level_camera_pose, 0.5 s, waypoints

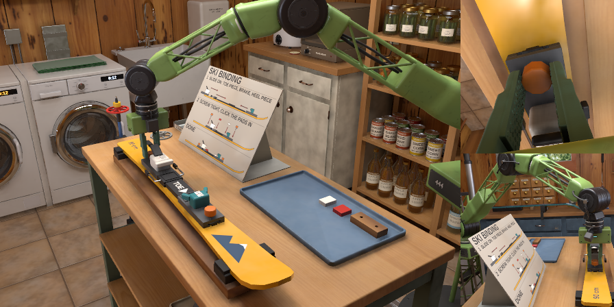R -248 542 1220, 0 100 0, 87 0 50, 26. Base. Camera 1487, -1 40 92, 100 2 0
R438635555500600500587500550026 B500500500

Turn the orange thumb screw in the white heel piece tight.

R438635555505600492597494477016
